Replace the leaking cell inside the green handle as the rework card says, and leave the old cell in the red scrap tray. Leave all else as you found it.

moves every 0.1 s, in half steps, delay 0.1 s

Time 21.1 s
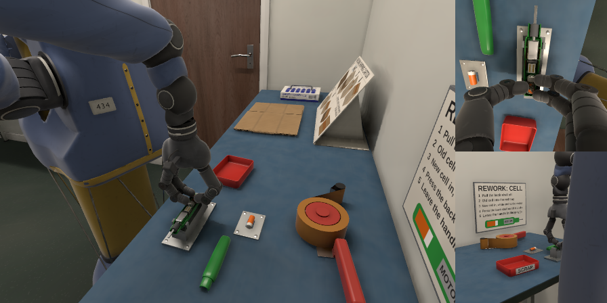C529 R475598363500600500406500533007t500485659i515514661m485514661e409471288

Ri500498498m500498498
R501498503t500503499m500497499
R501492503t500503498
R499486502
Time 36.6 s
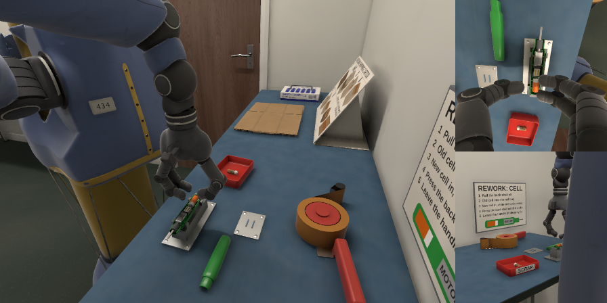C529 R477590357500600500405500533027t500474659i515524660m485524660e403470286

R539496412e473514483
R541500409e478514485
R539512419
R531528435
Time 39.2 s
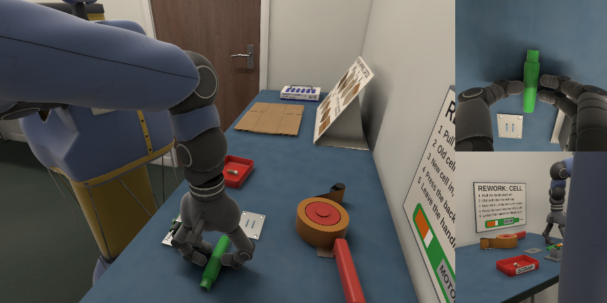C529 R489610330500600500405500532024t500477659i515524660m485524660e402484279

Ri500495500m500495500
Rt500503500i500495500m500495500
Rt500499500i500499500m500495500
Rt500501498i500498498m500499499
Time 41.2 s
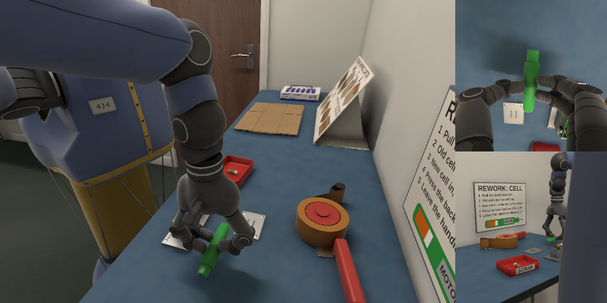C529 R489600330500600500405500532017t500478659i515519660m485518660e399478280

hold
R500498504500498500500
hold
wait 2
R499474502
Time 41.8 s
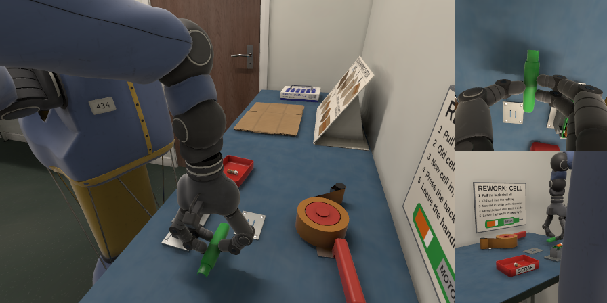C529 R489600330500600500405500531017t500478659i515519660m485518660e399478280

R497450505
R484438524
R470440544m500488493e479464512
R455462567e484472510
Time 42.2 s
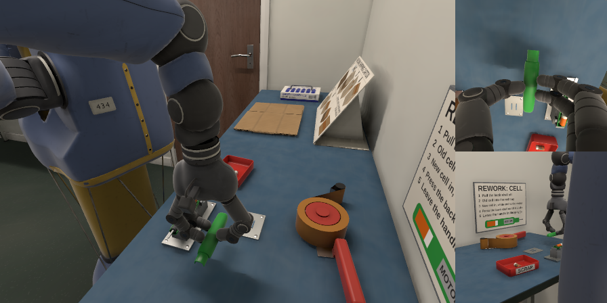C529 R487591332500600500405500531017t500478659i515519660m485518660e397473282

R444486586e493486506
R438504588e501496503
R445512578e508502502
R467524551e513514495
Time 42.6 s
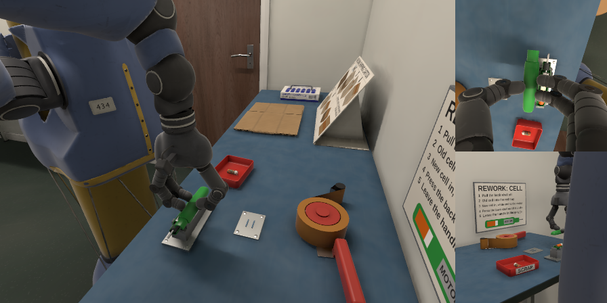C529 R476587348501600499405501531017t500478659i515519660m485518660e395468284

R487532523e513524491
R496524509e507520490
hold
hold
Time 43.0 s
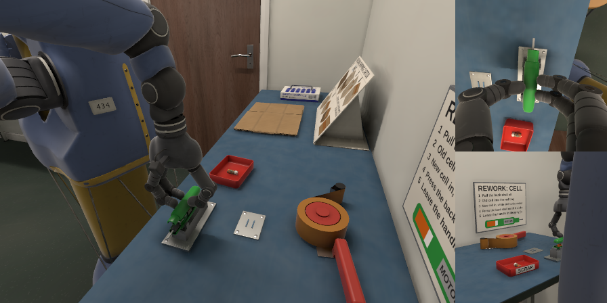C529 R471593355500600500405500531017t500478659i515519660m485518660e399471284

hold
R501506503
R501514503
R499514502
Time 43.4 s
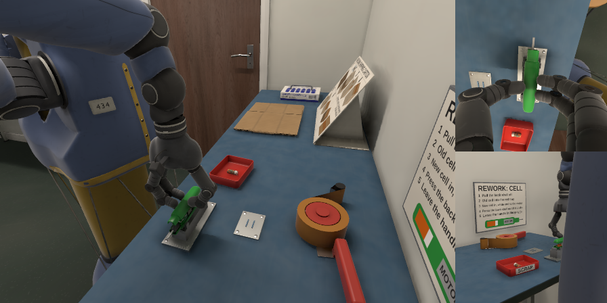C529 R471594355500600500405500531017t500478659i515519660m485518660e399471284

R499510502
R499506502
R501504503
R501504503
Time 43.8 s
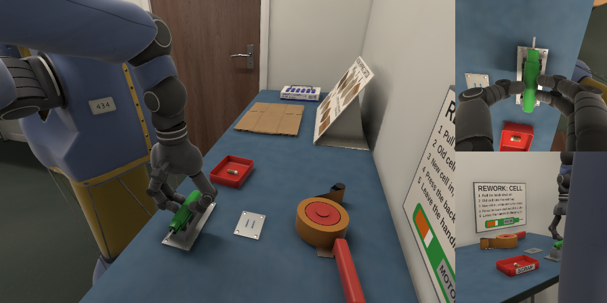C529 R471596355500600500405500531017t500478659i515519660m485518660e400473283

R498506504
R498506504
R499508502
R499512502
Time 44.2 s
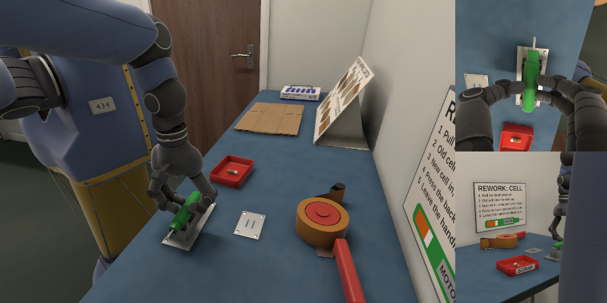C529 R471597355500600500405500531018t500478659i515519660m485518660e400474283

R499514502
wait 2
R499506502
R499500502
R499496502
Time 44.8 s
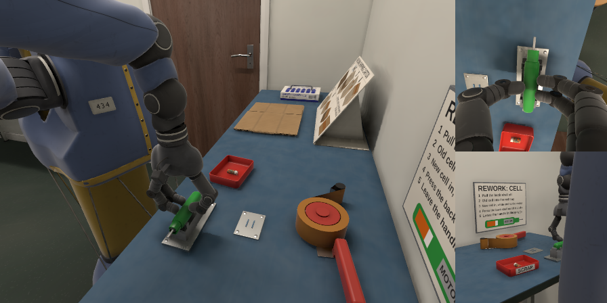C529 R471597355500600500405500531018t500478659i515519660m485518660e401474283

R499492502
R500490504
R500490504
hold
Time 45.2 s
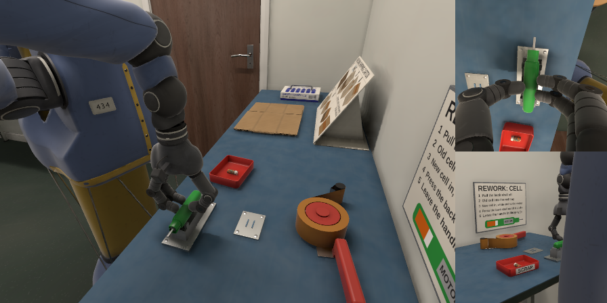C529 R471596355500600500405500531018t500478659i515519660m485517660e400473283

R499496502
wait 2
R501500503
R501502503
R501504503
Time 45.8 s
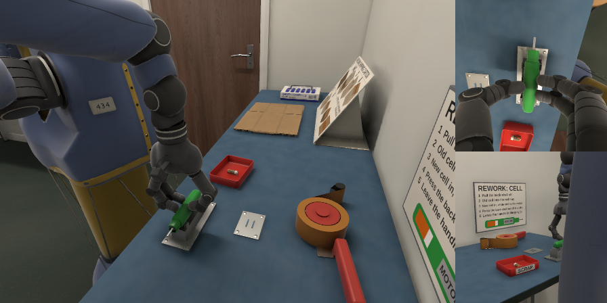C529 R471596355500600500405500531018t500478659i515518660m485517660e400473283

R498502504
R498500504e496502498
Re496498500
hold
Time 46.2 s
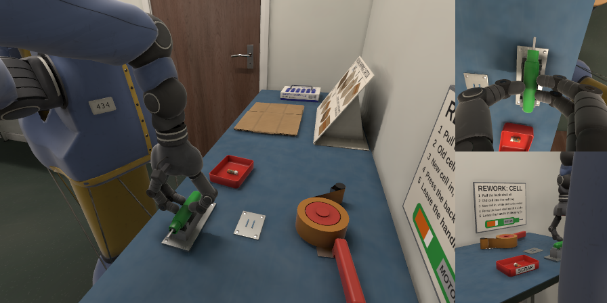C529 R471597355500600500405500531018t500478659i515518660m485517660e400474283

hold
Rt500508496i500494497m500494497
Rt500501500i500499500m500499500
Rt500498500i500502500m500502500
Rt500497500i500503500m500503500
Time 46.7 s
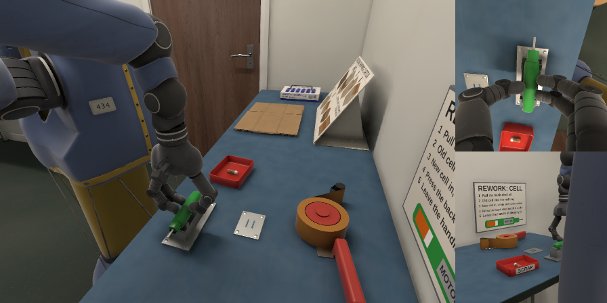C529 R471597355500600500405500531018t500478659i515518660m485517660e400473283

Rt500495500i500505500m500505500
Rt500493500i500508500m500509500
Rt500495499i500507500
hold
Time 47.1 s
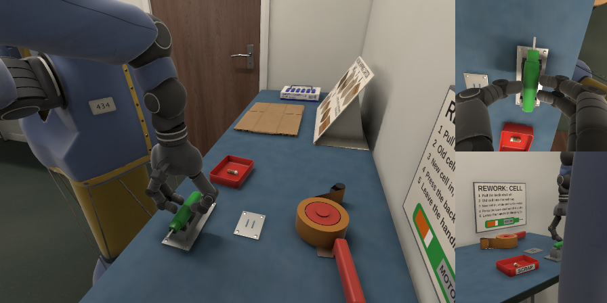C529 R471597355500600500405500531028t500473659i515524660m485523660e400473283

hold
Rm500501500
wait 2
R501490503t500501500
R501472503
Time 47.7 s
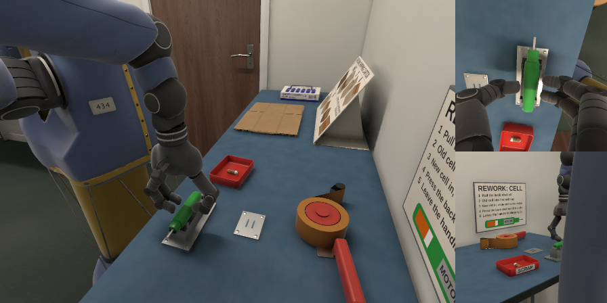C529 R471597355500600500405500531036t500470658i515528660m485528660e400473283

R499454502
R499440502
R501424503e467458513
R500414504e463450518
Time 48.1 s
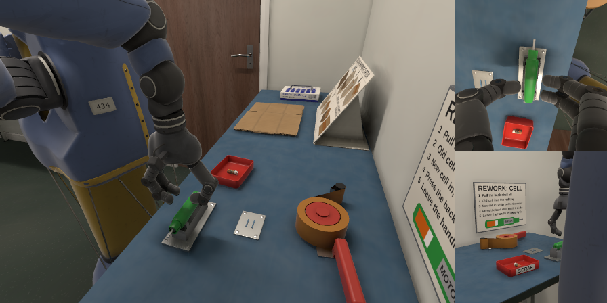C529 R471588355500600500405500531035t500471658i515528660m485528660e396468284

R500420504
R501436503e472462518
R500460500e478466518
R499482502e489482510
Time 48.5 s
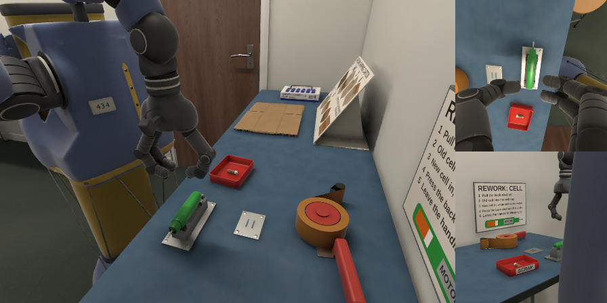C529 R471572355501600500405501531035t500471658i515528660m485528660e389458289

Re497498501
R501498503
hold
hold
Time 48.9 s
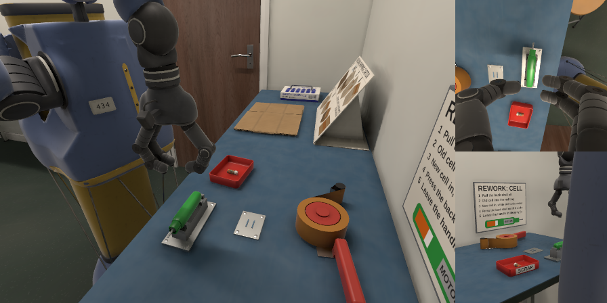C529 R471570355500600500405500531035t500471658i515528660m485528660e388455290

hold
hold
hold
hold
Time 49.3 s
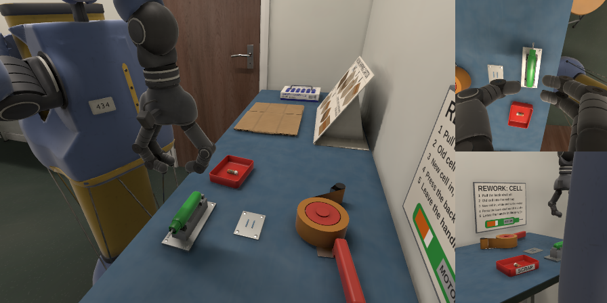C529 R471570355500600500405500531035t500471658i515528660m485528660e388455290

hold
hold
hold
hold
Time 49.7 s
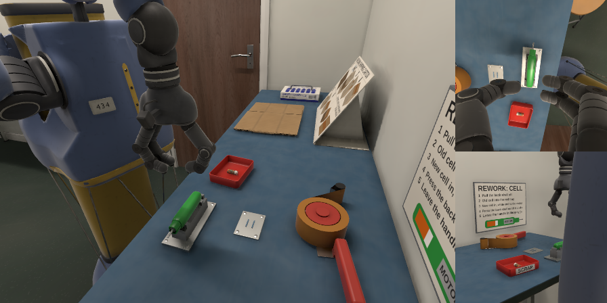C529 R471570355500600500405500531035t500471658i515528660m485528660e388455290

done
